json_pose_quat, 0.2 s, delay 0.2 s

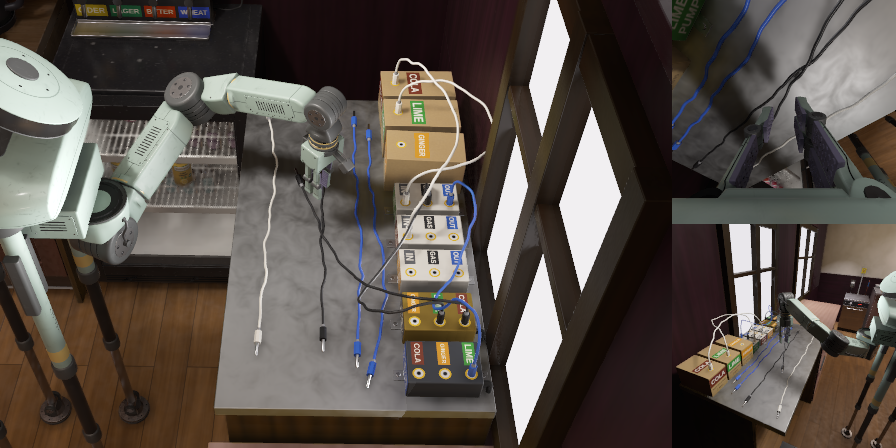R 691 149 118, -4 10 -99, -69 -73 -4, 27. Base. Camera 693 -1164 1433, 2 67 -74, 100 0 3
{"arm": {"position": [0.691, 0.149, 0.118], "rotation": [0.038, -0.928, 0.368, 0.036], "gripper": 0.027}, "base": [0.000, 0.000, 0.000]}

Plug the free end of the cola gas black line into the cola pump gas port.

{"arm": {"position": [0.672, 0.208, 0.095], "rotation": [0.064, -0.866, 0.484, 0.106]}}
